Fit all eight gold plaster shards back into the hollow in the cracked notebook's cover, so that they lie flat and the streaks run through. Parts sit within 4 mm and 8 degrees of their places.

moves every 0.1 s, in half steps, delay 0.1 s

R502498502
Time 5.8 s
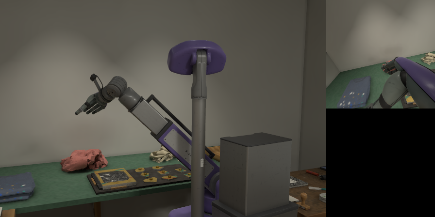C508 R411550595421561501498496600093t515490622i521603619m504605623r487605619l472601598e472541571

B496500500
B485500500
B470500500
B456500500
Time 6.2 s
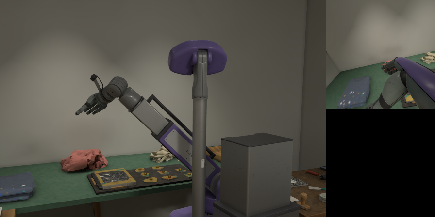C508 R413551592421561501498496600093t515490622i521603619m504605623r487605619l472601598e473541569

B446500500
B440500500
B438500501
B439500501
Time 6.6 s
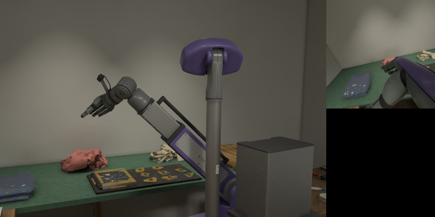C508 R425550569421561501498496600093t515490622i521603619m504605623r487605619l472601598e486541546

B444500500
B455500500
B468500500
B483500501
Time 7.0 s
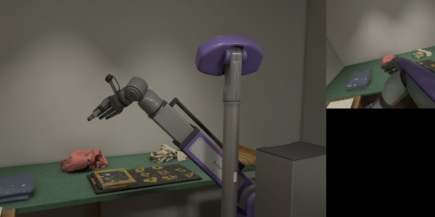C508 R434550553421561501498496600093t515490622i521603619m504605623r487605619l472601598e494541531

hold
hold
hold
hold
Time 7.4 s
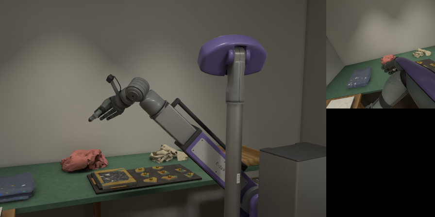C508 R435550551421561501498496600093t515490622i521603619m504605623r487605619l472601598e496541527

R502496502
R502486502e498488500
R502468502e498470500
R502452500e498454500
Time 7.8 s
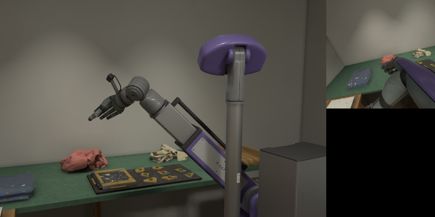C508 R435548551421561501498496600093t515490622i521603619m504605623r487605619l472601598e496539527

R502444502e498446500
R502444502e498446500
R502450502e498452500
R502464500e500464498
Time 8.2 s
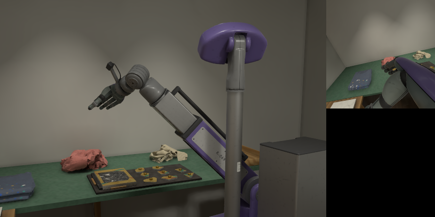C508 R435537551421561501498496600093t515490622i521603619m504605623r487605619l472601598e495528527

hold
hold
hold
hold
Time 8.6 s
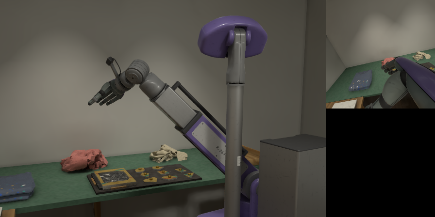C508 R435536551421561501498496600093t515490622i521603619m504605623r487605619l472601598e495526527

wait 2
Rm500498500
Ri498500500m500480500r500490503l500497501
Ri496500500m500457492r500466500l501481506
Ri495500499m502440473r502438482l505453501
Rm502453468r503440465l509438479
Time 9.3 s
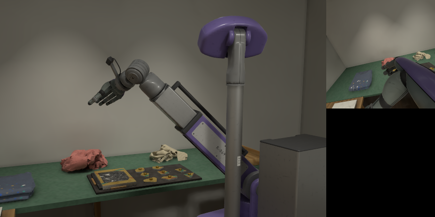C508 R435535551421561501498496600090t515490622i520603619m504586623r487594622l472597601e495526527

Rm502474476r504459459l509451471
Rr503484472l507475471
Rm501496492l503493485
R503498503t500501500i500499500r500499495l502498493
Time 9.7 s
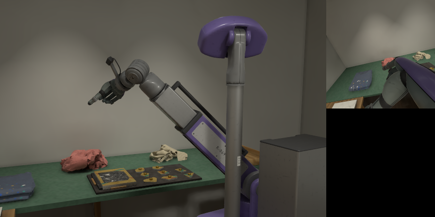C508 R435535551421561501498496600066t515490622i516603619m506539593r491532583l480534578e495526527

R510504512t500504500i499496501m500498495r500500498
R519510525500502498500t500508500i499493502l501500498
R530522541503502495500t500510500i499491503
R541532556504502491500t500511500i500493502
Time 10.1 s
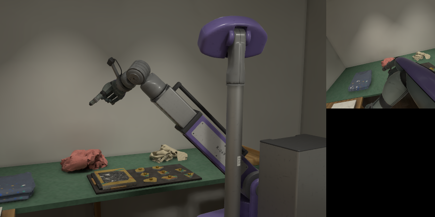C508 R437537553421561501498496600057t515496622i515598620m506536587r491531578l481532571e498528530

R550544570507504489500t500511500i500493502
R558550579505504487500t500512500i500492501
R560552581505506487500t500510500i500490501
R561552583505506485500t500507500i500490501
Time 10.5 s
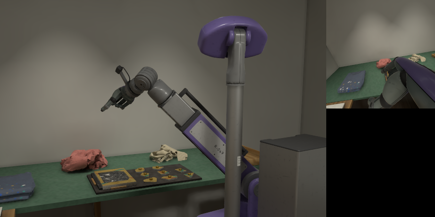C508 R447546567426567505500492600039t515509622i515589622m506536587r491531578l481532571e506536541

R561552583505508485500t500505500i500491501
R561552583505508485500t500504500i500490501
R559552585505510485500t500504500i500489500
R557548586504510482500t500505500i500493500
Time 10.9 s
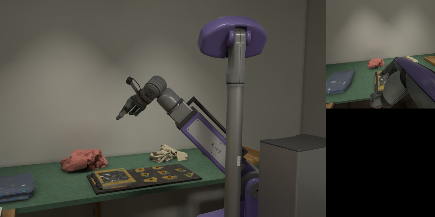C508 R458556583433573510503489599026t515516622i515577623m506536587r491531578l481532571e513544551

R549542593502512480500t500507500i500496500
R543538600503512478500t500507500i500495500
R541536603503514476500t500507500i500495500
R543536602501514476500t500504500
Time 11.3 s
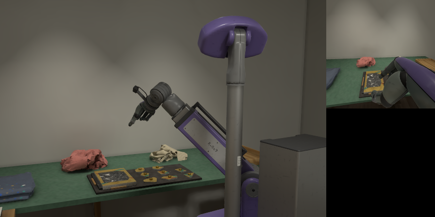C508 R467564598442580515507487599017t515522622i515571623m506536587r491531578l481532571e515547560

R546538598499514477500t500504500i500498500
R546542596497512477500t500504499i500495499r500500499
R551546595497512477500t500501500i500499500
R553550592497512477500t500501500i500499500
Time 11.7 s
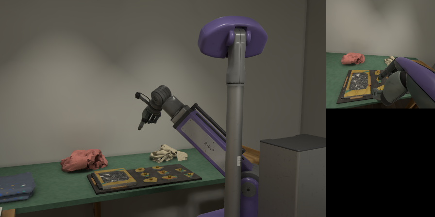C508 R476572617456588518513486598009t515527622i515566623m506536587r491531578l481532571e516550574

R555552586495512478500t501508498i501493499m500499498r500499498l501500499
R559554585493512478500t500501500i500502500m500500499r500500499l501500500
R560556581490512479500i500502500m500500501r500500501
R565558578490512479500i499505501r500500501
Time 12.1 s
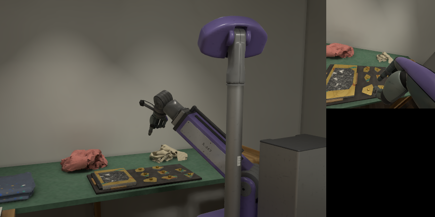C508 R488584636472595517519488598003t516531621i516563622m506536585r491531577l482532570e518557591

R566560574490510479500
R568562570488510479500
R572564565486510479500
R574564562486510480500
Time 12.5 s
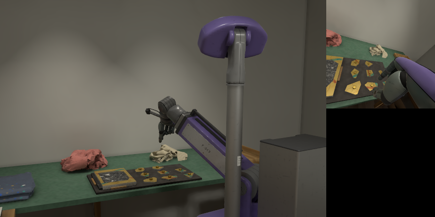C508 R501596649485598510524493597008t515529622i515566623m506536587r491531578l482532570e522563604

R569562556485508482500
R561554550487506485500
R544538541488504487500
R528524531492504492500
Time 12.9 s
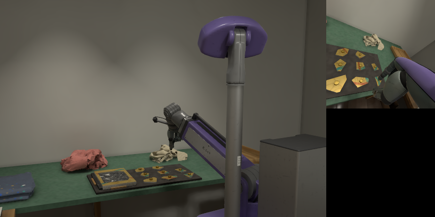C508 R513607658495600502527499596008t515529622i515566623m506536587r491531578l482532570e526569613

R514512520
hold
hold
hold
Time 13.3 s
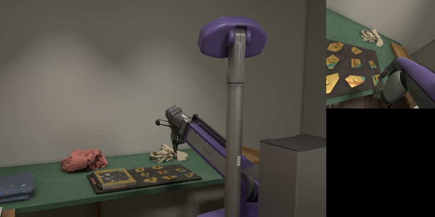C508 R517610662499600498529502596008t515529622i515566623m506536587r491531578l482532570e527570618

hold
hold
R502496498
hold
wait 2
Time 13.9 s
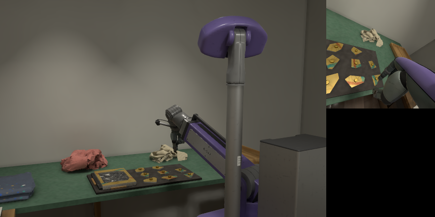C508 R517610662499600498529502596008t515529622i515566623m506536587r491531578l482532570e527570618

R507506506500508498500
R512514511500518498500
R516524518500528500500
R521532523500534500500
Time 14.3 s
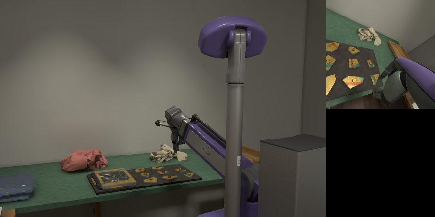C508 R518612664499600499538502592008t515529622i515566623m506536587r491531578l482532570e526572620

R525538526500538500500
R526542528500540500500
R530546531500540500500
R533550536500540500500
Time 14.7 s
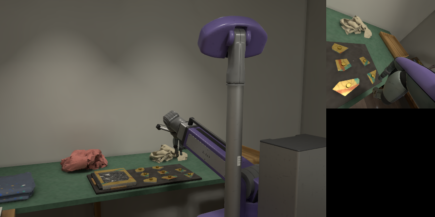C508 R522619669499600499558502581008t515529622i515566623m506536587r491531578l482532570e524576625

R533552538500538498500
R535554538500538498500
R533554536500538500500
R535552536500540500500
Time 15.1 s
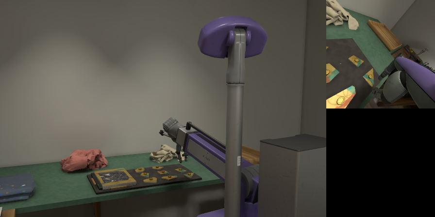C508 R528630676499600499577502564008t515529622i515566623m506536587r491531578l482532570e524584634

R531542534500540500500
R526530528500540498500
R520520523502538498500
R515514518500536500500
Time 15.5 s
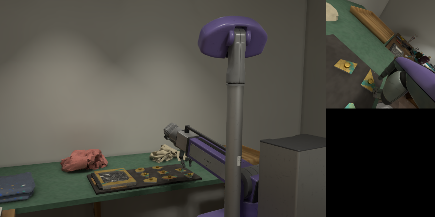C508 R534638682499600499592501539008t515529622i515566623m506536587r491531578l482532570e523592647

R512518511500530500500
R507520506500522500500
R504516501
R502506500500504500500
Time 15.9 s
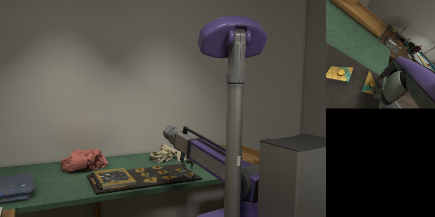C508 R535642684499600500597501523008t515529622i515566623m506536587r491531578l482532570e523595653

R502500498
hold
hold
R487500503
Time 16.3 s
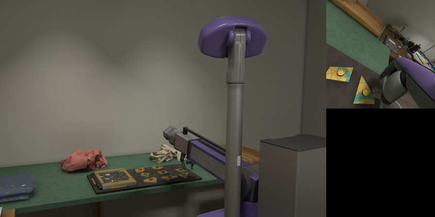C508 R536642684499600500597501523008t515529622i515566623m506536587r491531578l482532570e523595653

R476500507
R476500507
R487500505
hold
